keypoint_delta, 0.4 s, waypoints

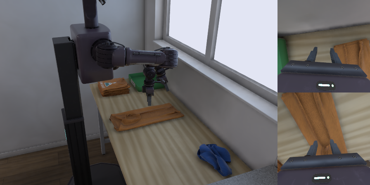R 60 775 1387, 0 100 0, 7 0 -100, 43. L 199 781 1607, 36 93 8, 12 5 -99, 44. Base. Camera 892, -1 45 89, 100 1 0

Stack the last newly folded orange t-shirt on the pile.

R592504486526500498474501505 L522505458444515497499505490 B500500500
